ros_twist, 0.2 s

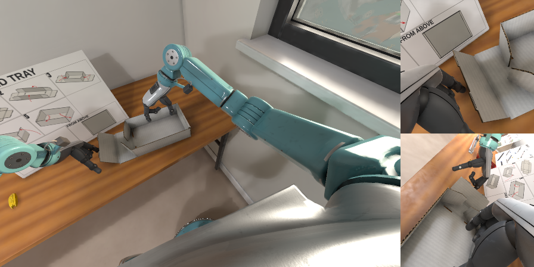R 558 -21 111, 0 -2 -100, 3 100 -2, 50, tips 15 4 125, 17 92 126, 5 45 91. L 498 239 37, -26 -41 -88, -94 -12 33, 68, tips 15 10 124, 15 -103 125, 6 -43 75. Base. Camera 153 -26 526, 53 -21 -82, -37 -93 0

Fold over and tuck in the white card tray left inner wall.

right_twist: {linear: {x: 0.000, y: 0.000, z: 0.000}, angular: {x: 0.00, y: 0.00, z: 0.00}}
right_gripper: {position: 0.095}
right_thumb: {thumb_x: 0.000, thumb_y: -0.042, thumb_z: -0.006}
right_index: {index_x: 0.015, index_y: 0.033, index_z: -0.006}
right_middle: {middle_x: -0.004, middle_y: 0.201, middle_z: 0.089}
left_twist: {linear: {x: 0.000, y: 0.000, z: 0.000}, angular: {x: 0.00, y: 0.00, z: 0.00}}
left_gripper: {position: 0.067}
left_thumb: {thumb_x: 0.000, thumb_y: 0.000, thumb_z: 0.000}
left_index: {index_x: 0.000, index_y: 0.000, index_z: 0.000}
left_middle: {middle_x: 0.000, middle_y: 0.000, middle_z: 0.000}
cmd_vel: {linear: {x: 0.000, y: 0.000}, angular: {z: 0.00}}
